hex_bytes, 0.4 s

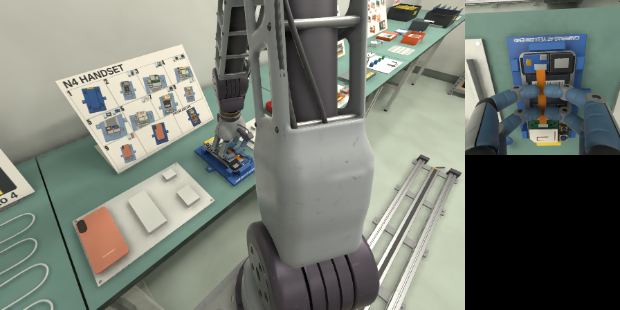R -6 488 501, 0 100 1, -75 1 -67, 5, tips 18 -11 129, 18 9 129, -18 10 129, -18 -11 129. Camera 519, 0 70 71, 100 0 0

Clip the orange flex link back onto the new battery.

7FE8017CC800800800FFF800800800800800800800800800800800800
